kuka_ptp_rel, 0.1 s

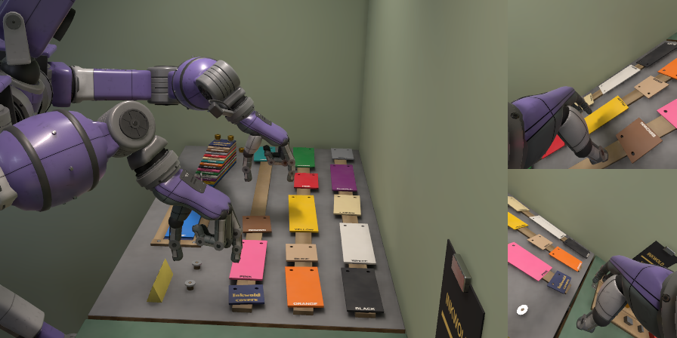R joints 124 97 -80 131 -110 73 -131, 427 -377 123, 0 0 -100, 98 -21 0, 48, tips 15 4 125, 15 90 126, 6 44 74, -10 40 66. L joints 114 23 -75 99 51 -85 61, 583 -10 97, 1 -1 -100, -98 19 -1, 49, tips 15 -3 124, 15 -90 126, 6 -44 74, -10 -41 66. Torso joints 351. Base. Camera 387 -1182 558, 13 93 -35, 99 -14 0

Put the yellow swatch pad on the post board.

R: PTP_REL {A1 0.11, A2 -0.02, A3 0.14, A4 -0.04, A5 0.15, A6 0.14, A7 -0.08}
R: GRIP(48.5)
L: PTP_REL {A1 -0.44, A2 -1.81, A3 -0.59, A4 -5.23, A5 -0.44, A6 2.81, A7 -2.17}
L: GRIP(49.1)
SET_torso({t1 -1.0})
